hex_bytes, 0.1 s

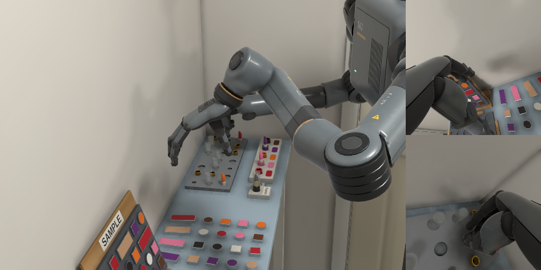R 36 782 1673, 0 100 -1, -45 1 89, 8, tips 17 35 124, 25 60 125, 6 59 125, -13 40 67. L -26 547 1093, 0 100 0, 100 0 6, 96, tips 17 13 122, 29 -106 123, 6 -107 125, -18 -107 121. Base. Camera 821, -2 42 91, 100 4 0

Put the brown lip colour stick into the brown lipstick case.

801800807800800800FFF8018117FF7FE7E38008007EF7FF800800800800800800800800800000800800800800800800800800800800800800800800800
